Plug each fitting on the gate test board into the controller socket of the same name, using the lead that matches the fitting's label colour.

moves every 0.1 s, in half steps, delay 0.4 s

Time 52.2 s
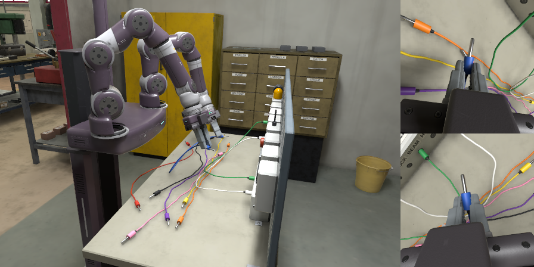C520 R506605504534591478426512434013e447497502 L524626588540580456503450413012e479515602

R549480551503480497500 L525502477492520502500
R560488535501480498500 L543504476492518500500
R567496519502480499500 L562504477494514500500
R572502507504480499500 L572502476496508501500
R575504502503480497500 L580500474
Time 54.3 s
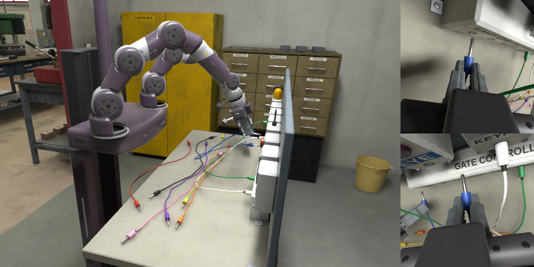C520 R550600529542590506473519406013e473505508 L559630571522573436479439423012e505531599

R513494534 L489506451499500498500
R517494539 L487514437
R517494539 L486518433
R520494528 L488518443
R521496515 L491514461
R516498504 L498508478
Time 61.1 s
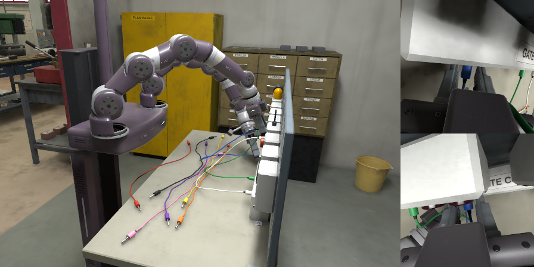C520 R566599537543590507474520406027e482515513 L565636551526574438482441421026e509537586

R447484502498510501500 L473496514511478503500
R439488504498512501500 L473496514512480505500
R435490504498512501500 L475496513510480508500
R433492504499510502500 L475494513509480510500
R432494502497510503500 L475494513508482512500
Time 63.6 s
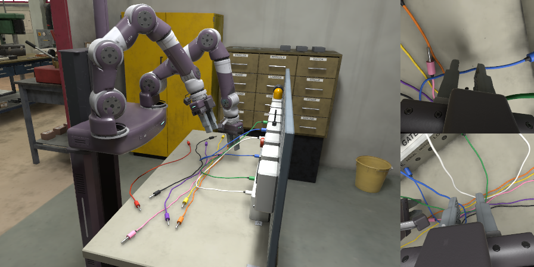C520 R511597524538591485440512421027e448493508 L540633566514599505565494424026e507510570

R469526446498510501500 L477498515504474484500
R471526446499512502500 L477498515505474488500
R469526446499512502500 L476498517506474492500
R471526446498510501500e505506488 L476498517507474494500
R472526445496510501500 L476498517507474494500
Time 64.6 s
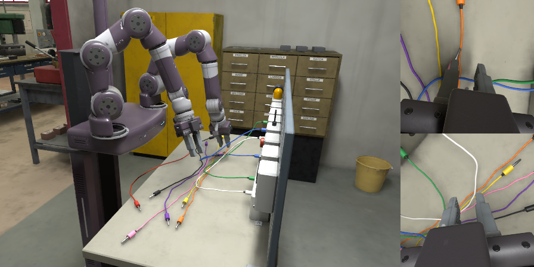C520 R497611496531592476426508433027e446497501 L529632574526592529590488459026e496512564

R474526445499512502500e507516479 L476496519501476502500
R472526445498512501500 L478498517501476504500
R471526446496510501500 L478498517502476506500
R469526446496510501500e500520479 L476496519500476508500
R467524447498512501500 L476496519500476508500
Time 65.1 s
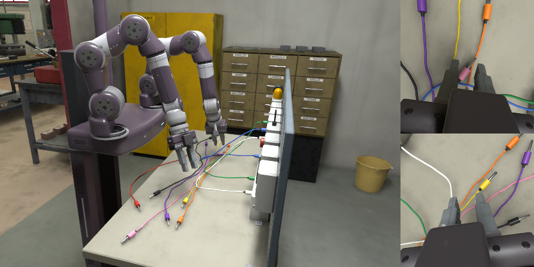C520 R491618482527592472420505440027e446501495 L524632579521591535597486479026e491513566

R467526447499512502500 L478498518500476506500
R467526449497510503500 L478498519500476506500
R469520455496510501500 L480496518500476508500
R472516466496512501500 L485498514500476508500
R480510479499512502500 L491498511498476507500
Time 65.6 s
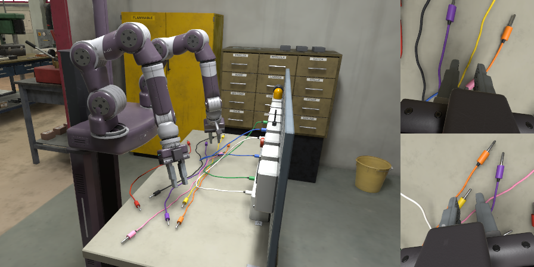C520 R482626466522592468413503450027e446507489 L517631584506592539600492504026e494512567

R487504489499510502500 L495498505498478507500
R491502496
hold
hold
hold
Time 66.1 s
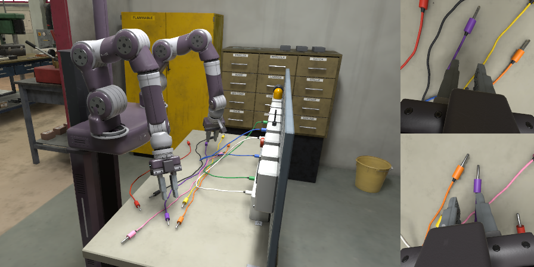C520 R475631457517592465409501459027e446512484 L514631588490592538596499527026e498511570

hold
R501498502 L499500502
L499500504
hold
hold
hold
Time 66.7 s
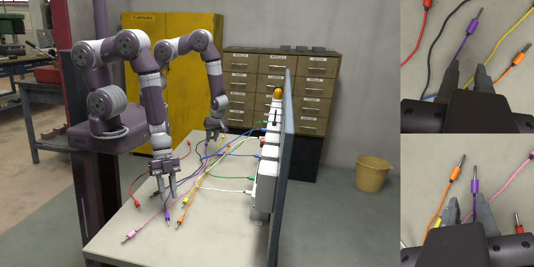C520 R474631457516592464408500460027e446512484 L514631588488592537596500529026e499512571

B495501500
B483503500
B468505500
B455507500
B449508500
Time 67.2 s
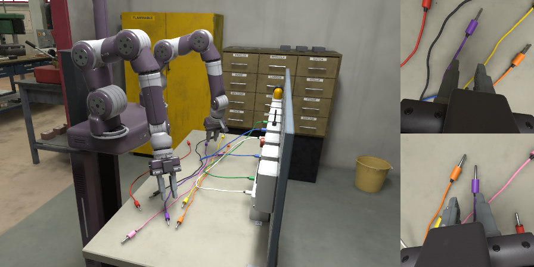C520 R475631457516592464408500460027e446512484 L514631588488592538596500529026e499512571

R497498503 B452508500
R506502498 B460507500
B473505500
B489502500
hold
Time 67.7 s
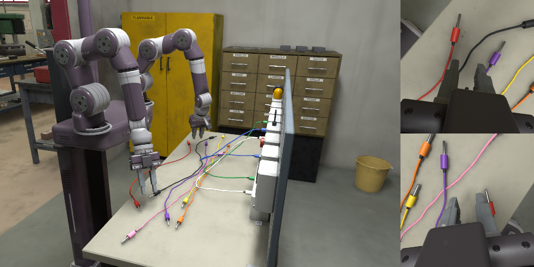C520 R454631466516592464408501460027e428512492 L493631598489592537596500529026e481511579

hold
hold
hold
hold
hold
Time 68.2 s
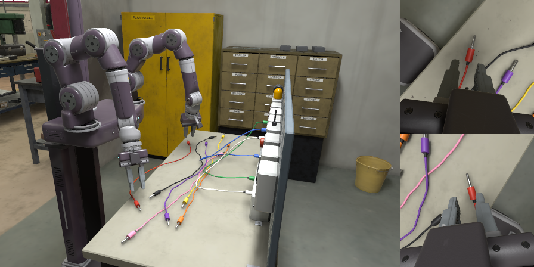C520 R447631470516592464408500460027e418512497 L486631601488592537596500529026e471512584

hold
hold
hold
R495512495500494500500 L496512509500504500500
R492528492500488500500 L497526519500508500500
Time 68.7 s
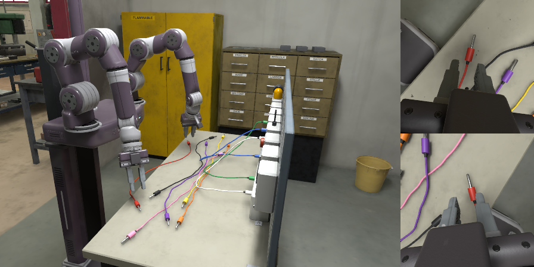C520 R447631470516592464408500460027e418512497 L485631602488592537596500529026e471512584

R491540490500486500500 L498540521499510498500
R492546492500488500500 L497548519499510498500
R495542495e515536487 L499544513
R498532499499498498500 L499534504500504500500
R500518500 L498520501
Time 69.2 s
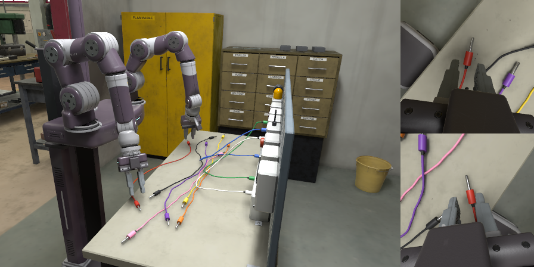C520 R446636469518592465411500455027e418515496 L485635604490592538597500526026e472514585

R498506501 L498508501
R498506501
R498506501501500502473 L498504501502500499473
hold
L502504499499500498500
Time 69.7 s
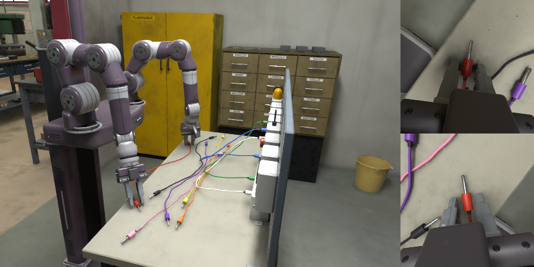C520 R445644468519592466413500451027e420523493 L485644606491592538598500521026e475523586

L504504501
hold
hold
R505500503 L505498496
R507494509502498499500 L506492490500502500500
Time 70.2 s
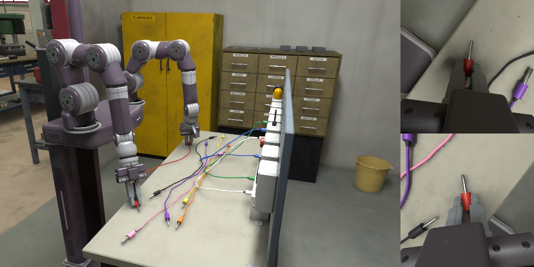C520 R444644468519592465413499451013e420524493 L484644606492592538598500521013e475523586

R508480512504496499500 L508478483500510500500
R508464514504492501500 L511464480500520500500
R516456512503488503500 L524456481500528500500
R528454511503488503500 L540454487500532500500
R547452506500488500500 L552454492501536502500
R561452502498486499500 L560452494500538500500
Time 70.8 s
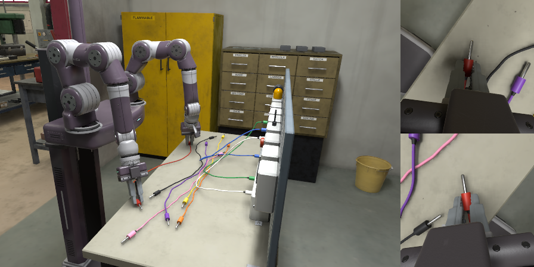C520 R446643469519592467413500450013e420522494 L486643605492592539598500520013e474521585

R566452498495486497500 L561450496502536499500
R568450498497486497500 L561450496502536499500
R568450498498486499500e540460495 L559450496500536500500e478482512
R568450498499486498500e540462495 L559450496500536500500e477486513
R566450500499486498500 L560450498499536498500
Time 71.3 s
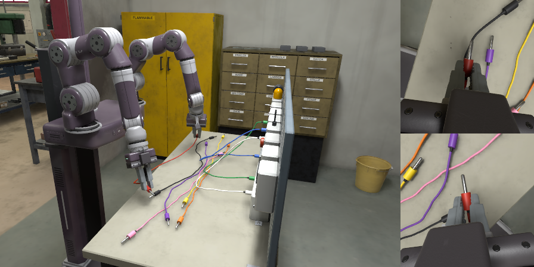C520 R456630471522593470420500440013e423510495 L498630600505592538599500486013e470512584

R564454507499486498500 L557454503502536499500
R558468523500486500500 L549460513502536499500
R552484539500488500500 L543466528500536500500
R545498558499486498500 L536470540500538500500
R538506570499486498500 L530476548502536499500
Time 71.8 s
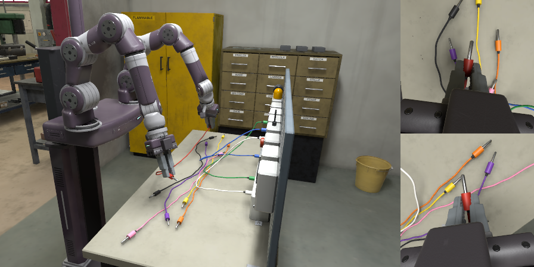C520 R475617471527592472429500430013e432500494 L515617599518592534588500453013e466506587

R536508577499486498500 L529476552502536499500
R538510577501486498500 L528478550500536500500
R537512575502486499500 L528476550500538500500
R535512573502486499500 L528476550502538499500
R535512573502486499500 L530476550502538499500
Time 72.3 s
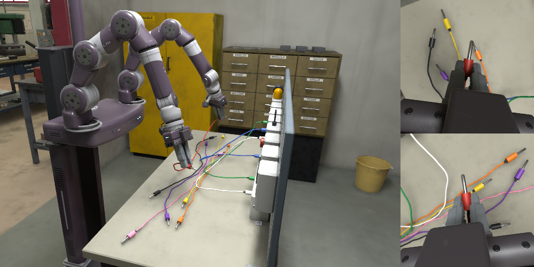C520 R489614483530592475438499421013e440499501 L528608607529592526567500425013e465501594

R535510575502484499500 L530476550502538499500
R535510575502484499500 L530476550502538499500
R535512573502486499500 L530476548500538500500
R536512571502486499500 L532478547500538500500
R540512568499486498500 L534482547502538499500
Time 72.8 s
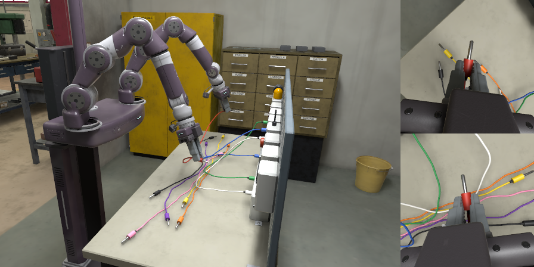C520 R498618502533592479448499415013e447503512 L536603620536592515540500408013e467499605

R542514561499486498500 L536494540502536499500
R542514553502486499500 L536504534502536499500
R532512535502486499500 L529506523501536498500
R521506517502488499500 L518504514499532498500
R508500506502492499500 L505500505500520500500
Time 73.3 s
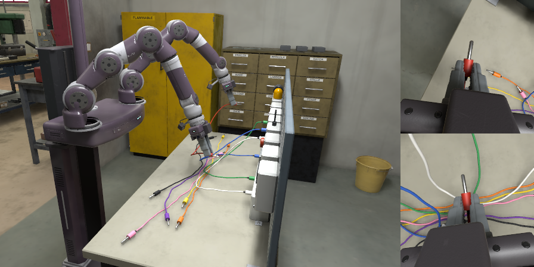C520 R510622525536592484462499408013e452510523 L546597636539592501502500400013e470503616

R500498500
R498498499499500498500
hold
R498498499 L498498499
hold
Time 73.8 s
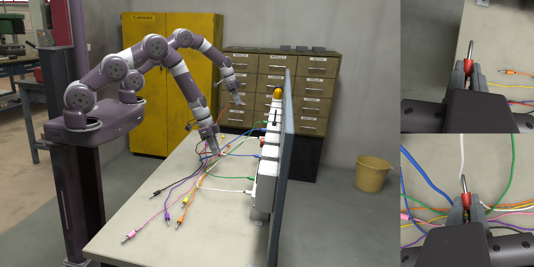C520 R518625533537592489472500404013e456516526 L554599642538592489474500403013e475512623

hold
R497498497 L497496497
R495498495
L495496497
hold
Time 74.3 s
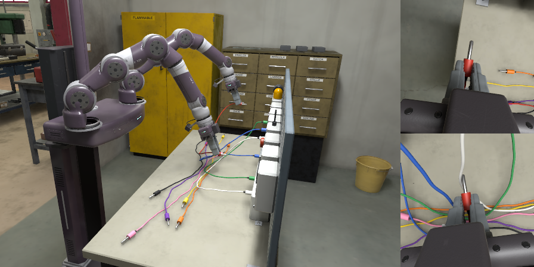C520 R518625534538592489472500404013e456516526 L554599642537592489473500404013e475512623

hold
hold
hold
B504499500
B515496500
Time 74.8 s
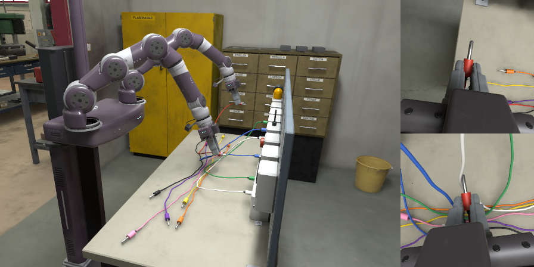C520 R518625533538592489472500404013e456516526 L553598641537592489473500404013e475511622

B529492500
B541489500
B546488499
R503502497501500502500 B543488499
B534491500
B520495500
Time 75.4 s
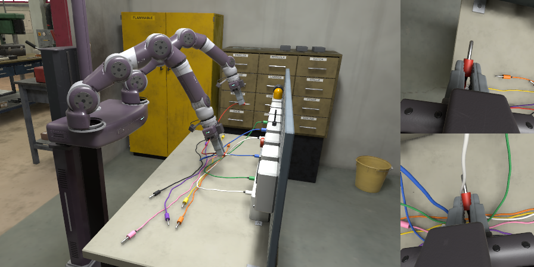C520 R524625529538592489472500404013e462516523 L560598637538592489473500404013e481511619

hold
R490494503
L496496499
hold
hold
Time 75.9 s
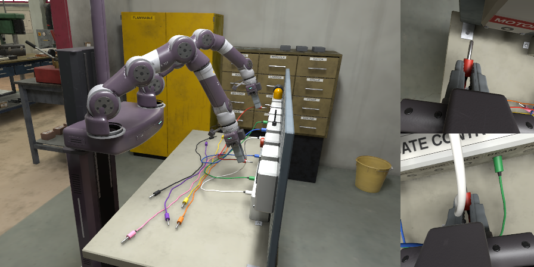C520 R542626519537592489472500404013e479516512 L578599627537592489473500404013e499511609

hold
hold
hold
hold
hold
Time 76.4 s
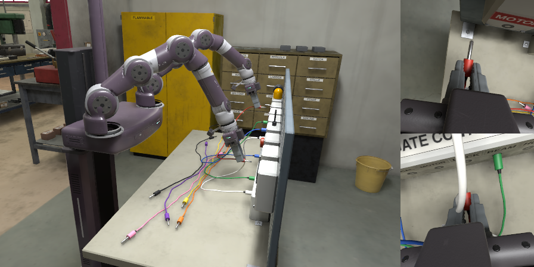C520 R542626519537592489472500404013e480516512 L577599627537592489473500404013e499511608

hold
hold
hold
hold
R504508513 L497496480
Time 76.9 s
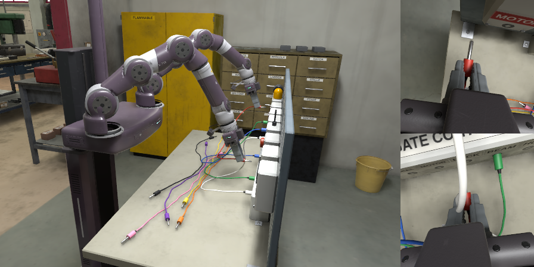C520 R541625519537592489472500404013e480516512 L577598627537592489473500404013e499511608

R512522530 L495496460
R518532536 L495498452
R518534534501498498500 L497498453
R518530526 L508496460
R517524516 L514498469
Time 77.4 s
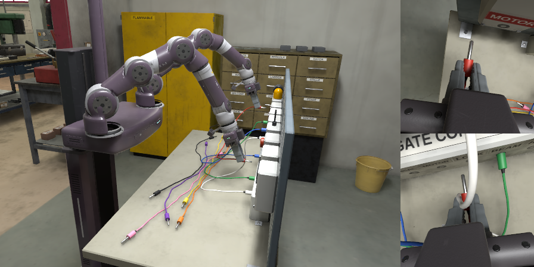C520 R542627521537592489472499404013e480517513 L577598624538592489473500404013e499511608

R516512504 L516498481
R512500499 L510498493
R507498496 L509496495
R507496496 L507496496
R509498495 L507496496
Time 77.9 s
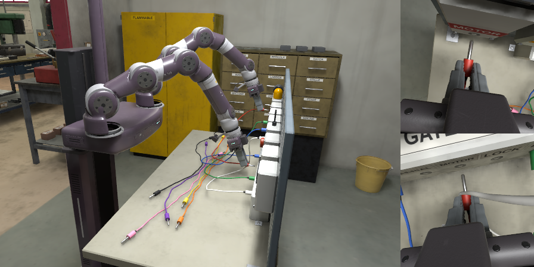C520 R548636529538592489473500404013e484528518 L579599614537592489473500404013e500509602

R507498496 L509496495
R503498497
R499498498500500500500
hold
hold
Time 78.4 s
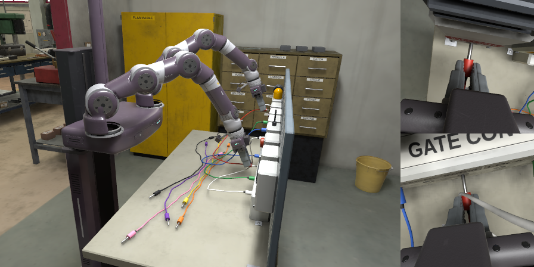C520 R551636528538592489473500404013e485530518 L582598613537592489473500404013e502511601

R507498496 L509498495
R515498494 L523498492
R515498494 L528496490
R515500494 L528496490501500496500
R517500493 L528496490500500494500
R519500495 L536496488
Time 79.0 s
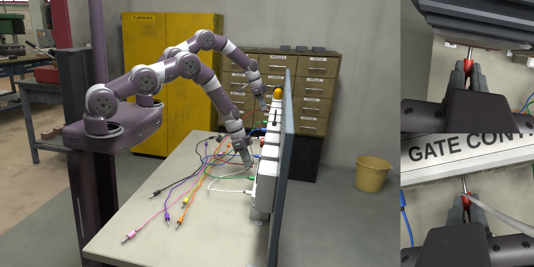C520 R552636527538592489473500404013e486531517 L583598613537592489472500404013e503512601

R521500494 L542496486498500492500
R523500494501500496500 L542496486
R523500494 L540496487500500492500
R525500493 L544496486
L542496486499500490500
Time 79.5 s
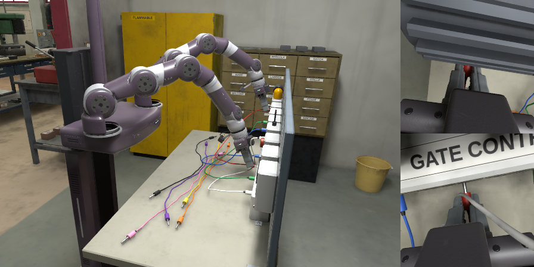C520 R554636527537592489473500404013e487533516 L586598612535593489472500404013e506517601

hold
hold
R529502492
R533502491
R534502488
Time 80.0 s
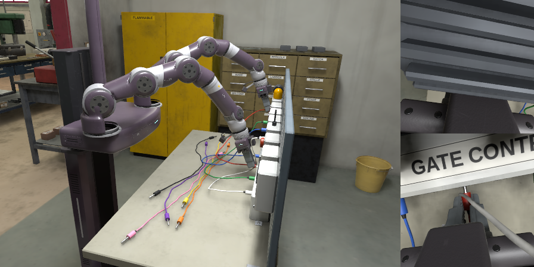C520 R555636527537592489473500404013e488535516 L588598611535593489473499404013e508520600

R536502488
R536502488
R534500488
R536500488
R538500487
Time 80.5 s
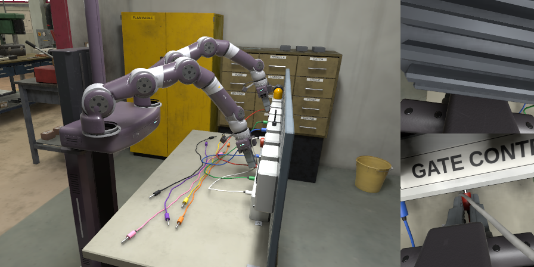C520 R556636526537592489473500404013e489536515 L588598611535593489473499404013e508520600

hold
R538500487
hold
hold
R515500494 L519498493499502490500
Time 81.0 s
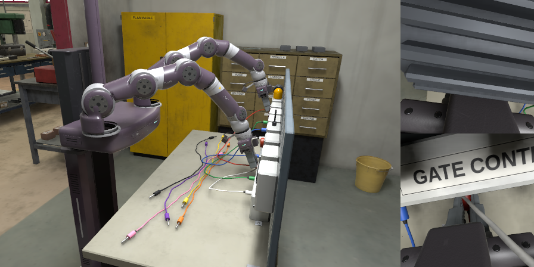C520 R557636526536593490473500404013e489537515 L588598611535593489473499404013e509521600

R496500499499502496500 L496498499500502494500
R490498501 L490498501
R489498499
R497498497 L501498496
R505498495500500500514 L507498494499502498514
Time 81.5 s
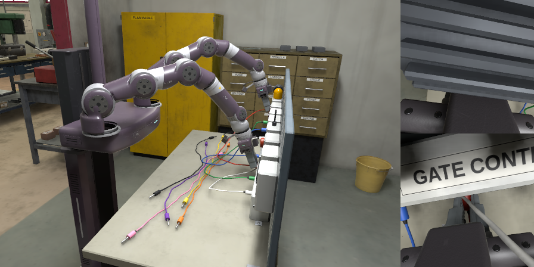C520 R557636526537592490473500404013e489536515 L588598611535593490473500404013e508519600

R503498495
R502496499 L501498496
hold
hold
hold
